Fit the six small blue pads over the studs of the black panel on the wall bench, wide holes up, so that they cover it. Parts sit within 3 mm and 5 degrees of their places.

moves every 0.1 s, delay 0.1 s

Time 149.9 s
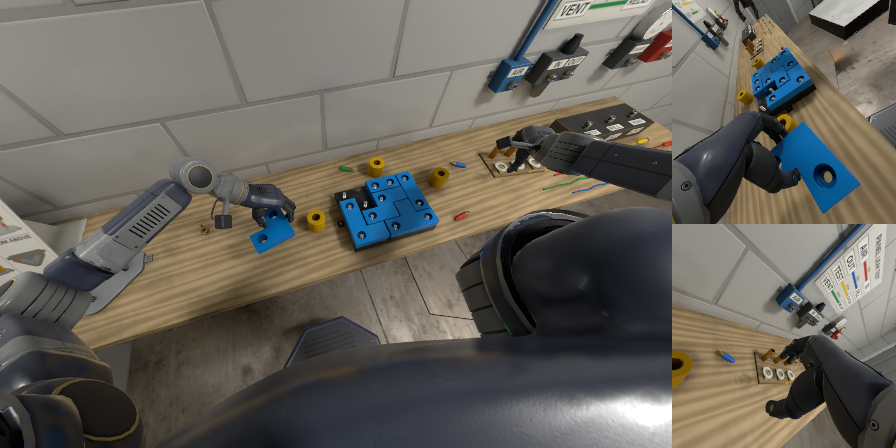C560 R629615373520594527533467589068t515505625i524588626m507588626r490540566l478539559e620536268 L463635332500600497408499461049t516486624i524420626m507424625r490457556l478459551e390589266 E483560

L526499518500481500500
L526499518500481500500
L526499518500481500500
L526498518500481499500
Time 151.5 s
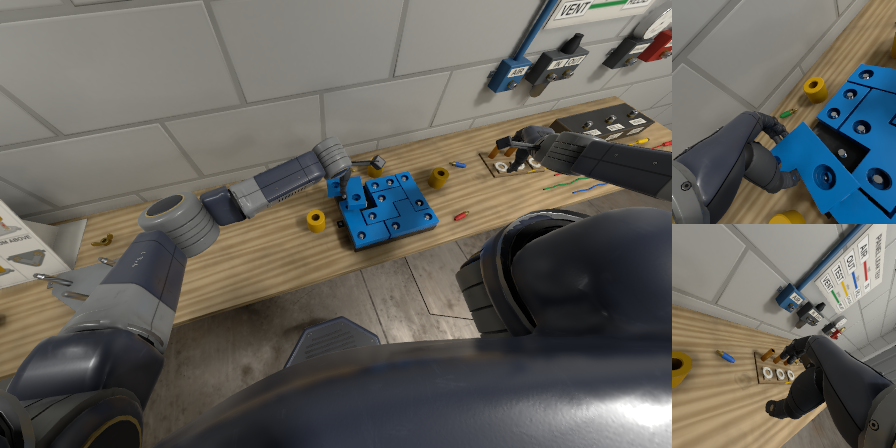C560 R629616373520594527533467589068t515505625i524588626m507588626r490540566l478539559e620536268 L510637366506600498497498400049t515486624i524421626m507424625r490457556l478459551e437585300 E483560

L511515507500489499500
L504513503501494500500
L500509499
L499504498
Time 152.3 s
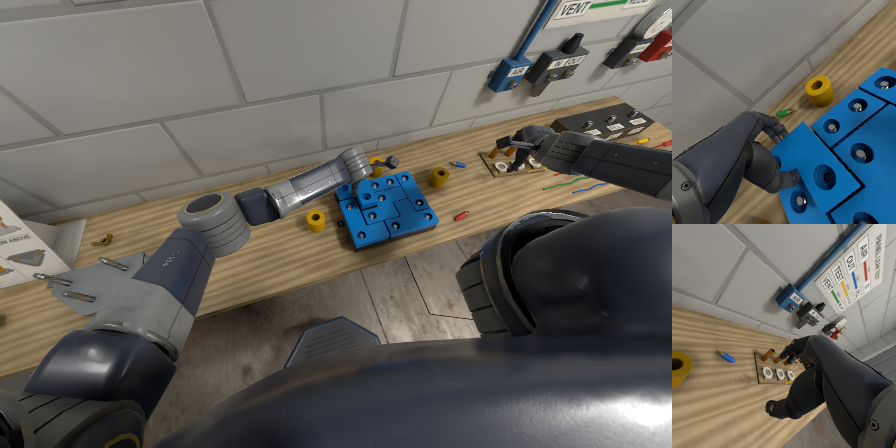C560 R629615373520594527533467589068t515505625i524588626m507588626r490540566l478539559e620536268 L515645370506600500513499401049t515486624i524421626m507424625r490457556l478459551e449586300 E483560

L499503499
L499502499
L499502498
L499502498
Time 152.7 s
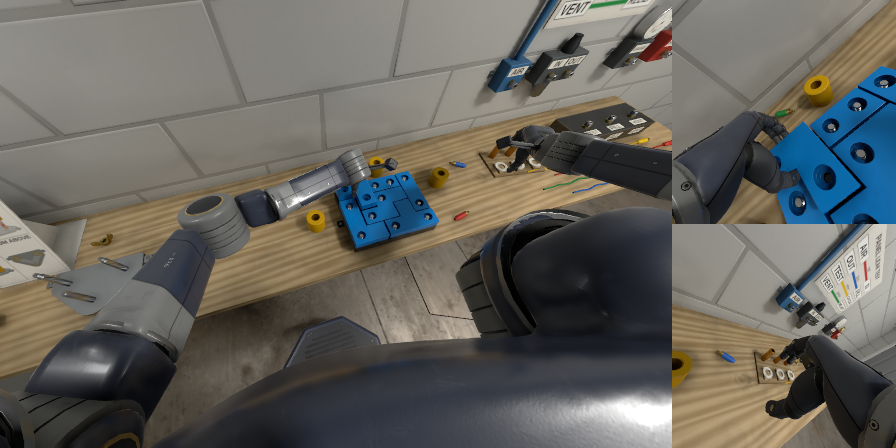C560 R629615373520594527533467589068t515505625i524588626m507588626r490540566l478539559e620536268 L515646371507600501513500401049t515486624i524421626m507424625r490457556l478459551e449587300 E483560

L499503499
L500503499
L500502498
L499502498
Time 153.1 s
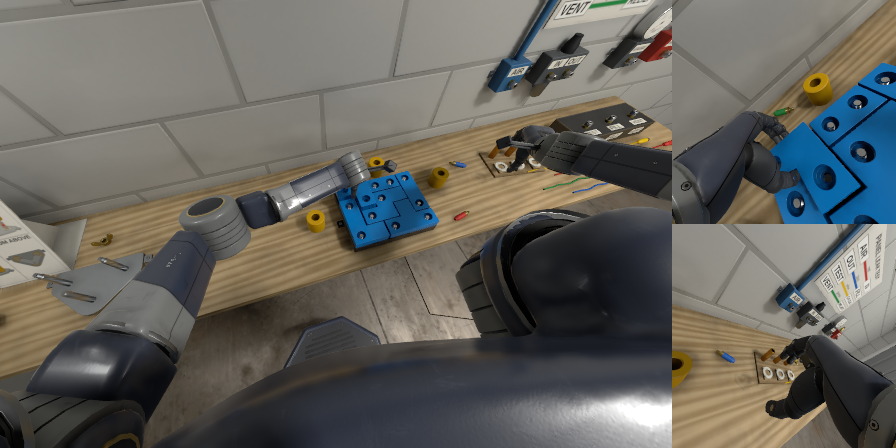C560 R629615373520594527533467589068t515505625i524588626m507588626r490540566l478539559e620536268 L515648371507600500513500401049t515486624i524421626m507424625r490457556l478459551e449587299 E483560

hold
hold
Lt501488499i499506500m499506499
Lt499500500i500501500m500501500
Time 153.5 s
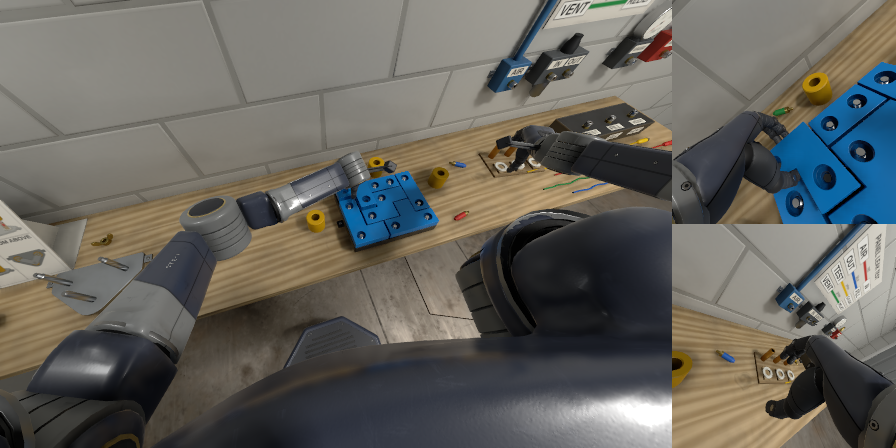C560 R629615373520594527533467589068t515505625i524588626m507588626r490540566l478539559e620536268 L515648371507600500513499401049t515486624i524421626m507424625r490457556l478459551e449588299 E483560

Lt500502500i500499500m500499500
L499502498t500503500i500497500m500497500
Lt500503500i500496500m500496500
Lt500507500i500493500m500492500r500501502l500501502
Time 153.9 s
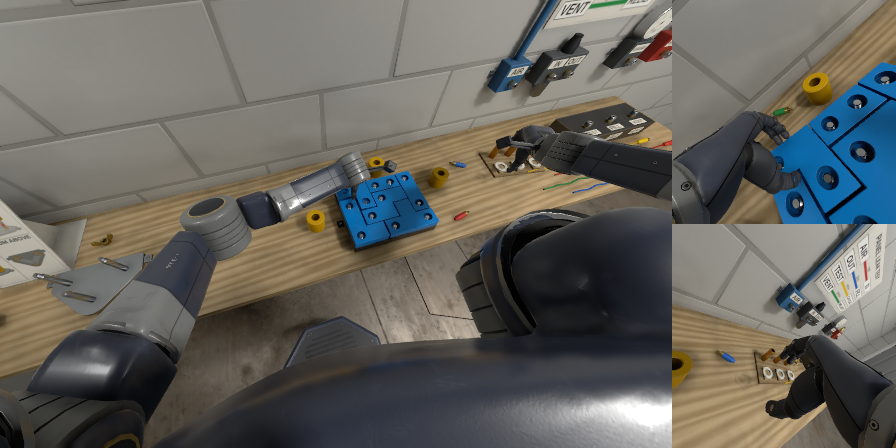C560 R629615373520594527533467589068t515505625i524588626m507588626r490540566l478539559e620536268 L515648371507600500513499401052t515488624i524419626m506422626r490457556l478459551e449588299 E483560

Li500496500r501503503l500501504
R499499499 Lt500507500r500502506l500501503
Lr500501504l501501505
Ll501501504
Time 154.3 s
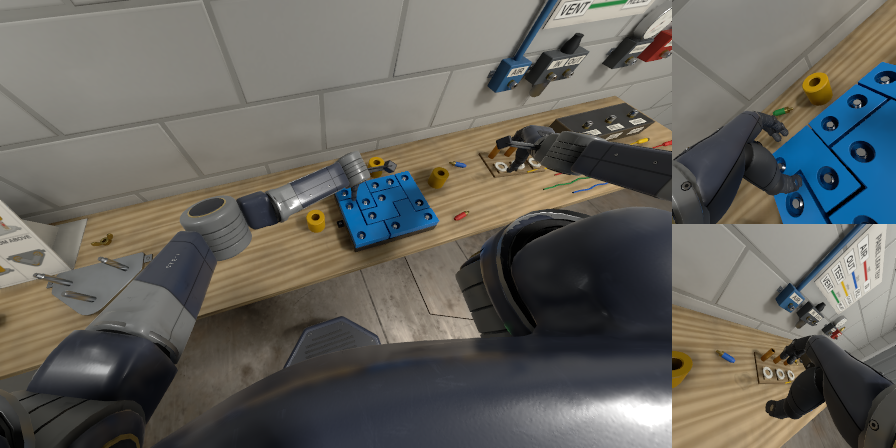C560 R629615373520594527533467589068t515505625i524588626m507588626r490540566l478539559e620536268 L515649371507600500513499401065t515494624i524413626m507414626r490460561l478460555e449588299 E483560

L499497498r500500502l501501504
L499489498t500501500r500500502l500500502
L502486493501500500500t500498500r500500502
L506491484t500497500r500500502l500500501
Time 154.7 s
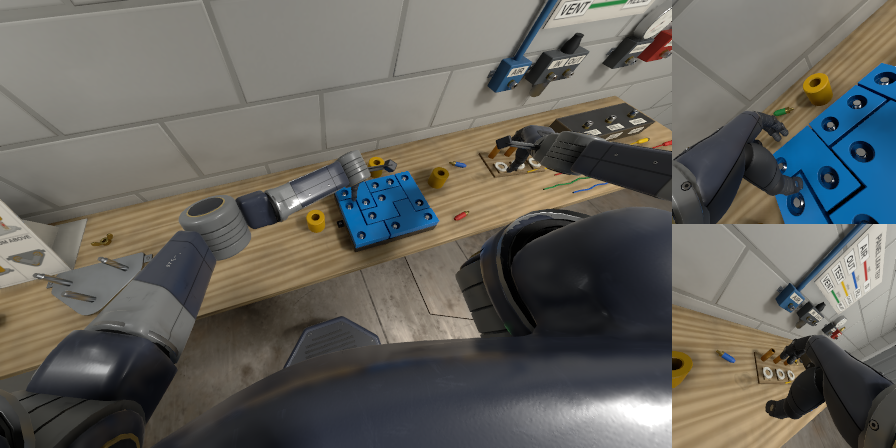C560 R629615373520594527533467589068t515505625i524588626m507588626r490540566l478539559e620536268 L515647371507600500513499401067t515496624i524413626m507414626r490460563l479461559e449587299 E483560

L506500483r500500502
L503507490e501501499
L500510496
L499510499
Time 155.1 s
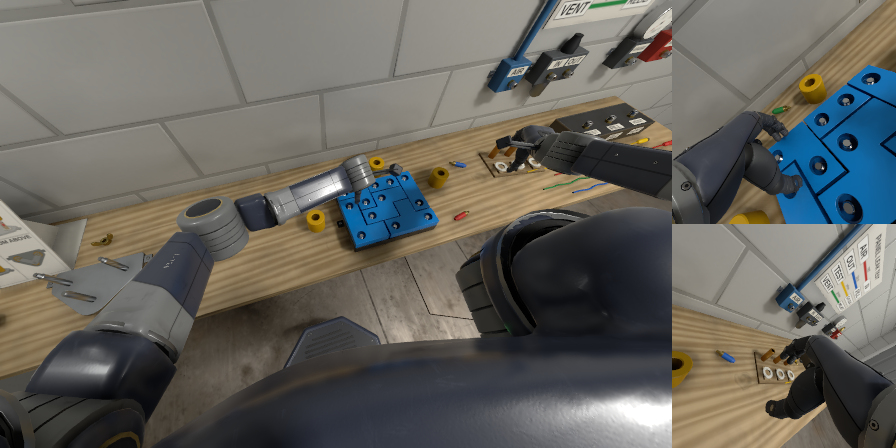C560 R629615373520594527533467589068t515505625i524588626m507588626r490540566l478539559e620536268 L518646366507600501512500401064t515493624i524413626m507414626r490460565l478461560e448588299 E483560

L499508499
hold
L499500498
L499491498m500498501
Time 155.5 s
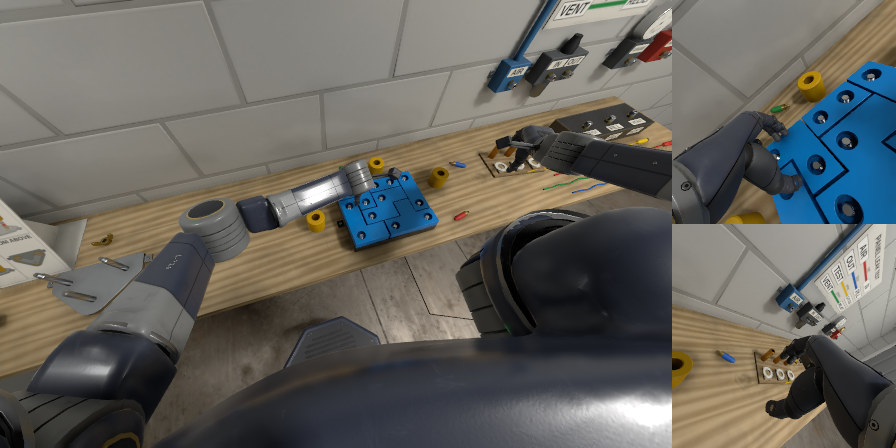C560 R629615373520594527533467589068t515505625i524588626m507588626r490540566l478539559e620536268 L518648366507600502513501401064t515493624i524413626m506415625r490460566l478461560e448589299 E483560

L497477498500500500500t500502500i500499500m500496501
L493463496503499501500m500498500
L486458492505498502500e483486505
L476461489507497502500e475487503
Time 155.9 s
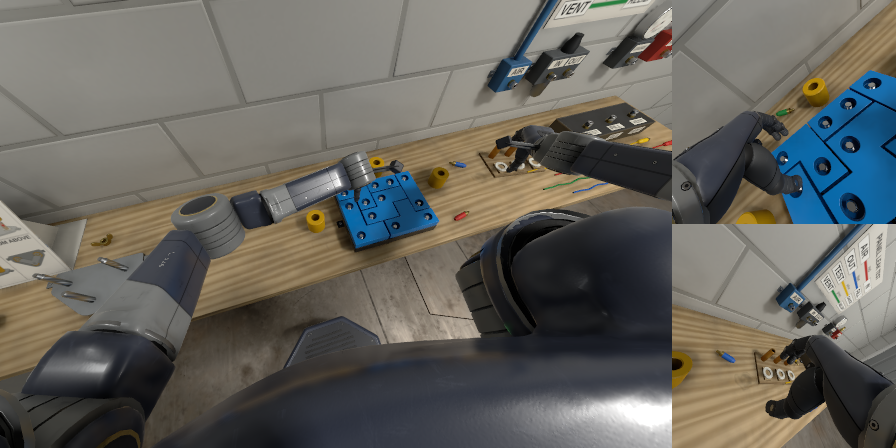C560 R629616373520594527533467589068t515505625i524588626m507588626r490540566l478539559e620536268 L516640365506600503513502401067t515494624i524413626m506411626r490460566l478461560e445586300 E483560

L467468486509497503500e468493499
L460475483510497503500e464499494
L455483481511496502500e459504488
L452490479510496502500e457506483
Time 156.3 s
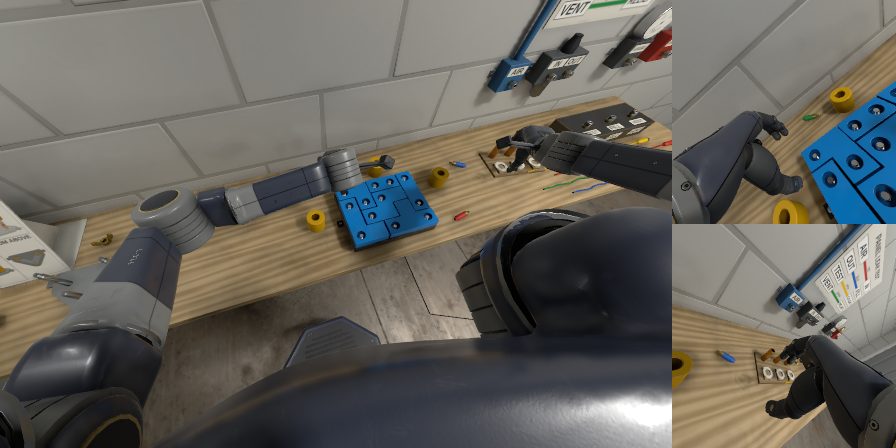C560 R629615373520594527533467589068t515505625i524588626m507588626r490540566l478539559e620536268 L503625360502599517517516403067t515494624i524413626m506412626r490460566l478461560e431583299 E483560

L450494478509496501500e456506479
L450496479508497500500
L450498479505497500500
L449498480503496500500e460503468
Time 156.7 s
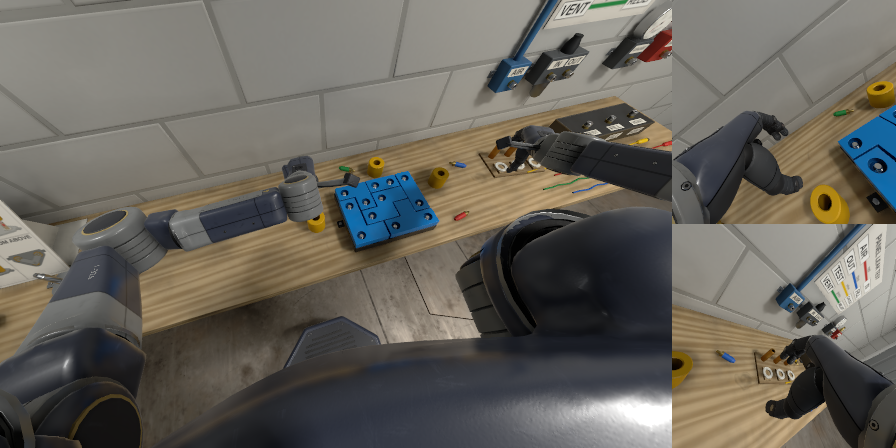C560 R629615373520594527533467589068t515505625i524588626m507588626r490540566l478539559e620536268 L482621353500595531522530407067t515494624i524413626m506412626r490460566l478461560e411586290 E483560

L449498480502496500500e461499465
L450497480501496499500e462497461
L450497480500497499500e465496457
L449497481500497499500e468494453
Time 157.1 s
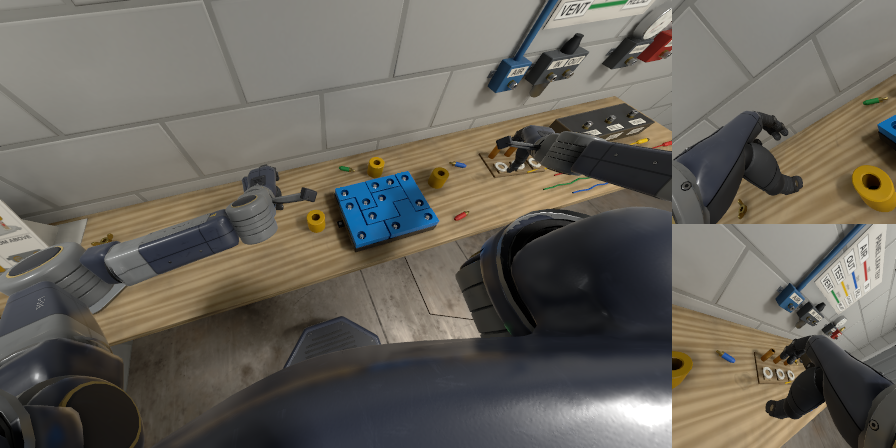C560 R629615373520594527533467589068t515505625i524588626m507588626r490540566l478539559e620536268 L460620344499594535528534410067t515494624i524413626m506412626r490460566l478461560e394587274 E483560

L449498481499496499500e471491451
L450497480499496499500e476489449
L450497480499496499500e479486447
L450497481499496500500e483484447
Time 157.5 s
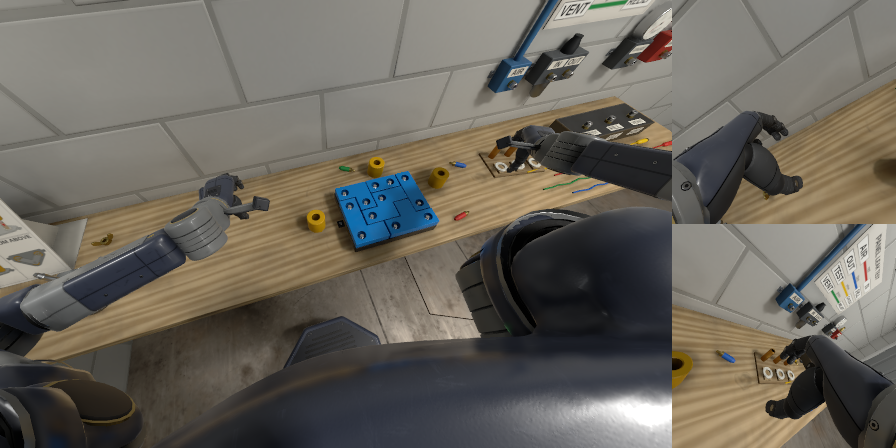C560 R629615373520594527533467589068t515505625i524588626m507588626r490540566l478539559e620536268 L438619337499594534533533411067t515494624i524413626m506412626r490460566l478461560e381583252 E483560

L450497481498496501500e488482450
L450497481497496502500e491477454
L450497481497497503500e495475457
L450497481497497505500e499475463
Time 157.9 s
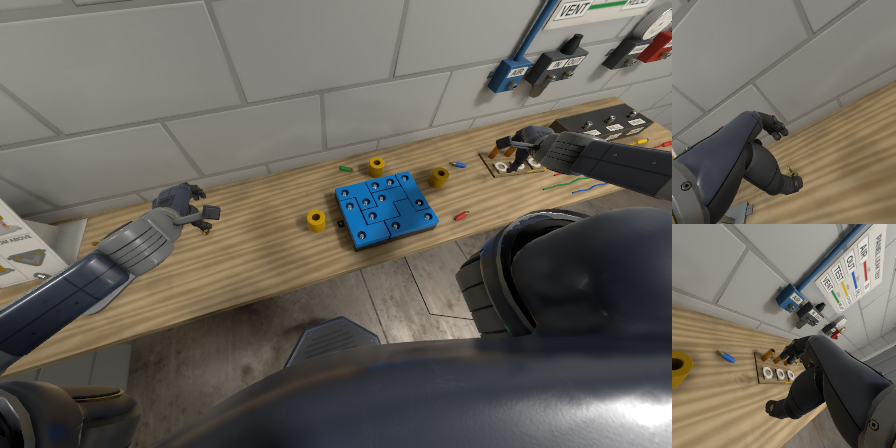C560 R629616373520594527533467589068t515505625i524588626m507588626r490540566l478539559e620537269 L416618329496595531538530413067t515494624i524413626m506412626r490460566l478461560e375575230 E483560

L451497481497496506500e501477467
L453497482498496506500e503478471
L455497483498496506500
L457497483499497506500
